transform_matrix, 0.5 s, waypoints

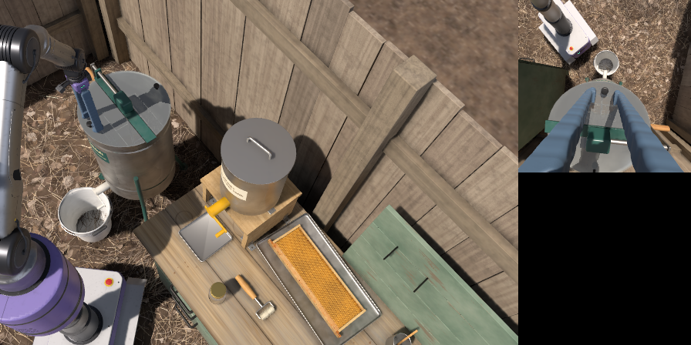R 752 -15 989, 0 1 -100, 70 71 1, 60. Camera -337 -641 2837, 45 -6 -89, 9 -99 11
matrix: -0.712 0.702 0.002 0.752 0.702 0.712 0.006 -0.015 0.003 0.006 -1.000 0.989; gripper: 0.060

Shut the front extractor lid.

matrix: -0.712 0.702 0.000 0.751 0.702 0.712 0.006 -0.015 0.004 0.005 -1.000 1.083
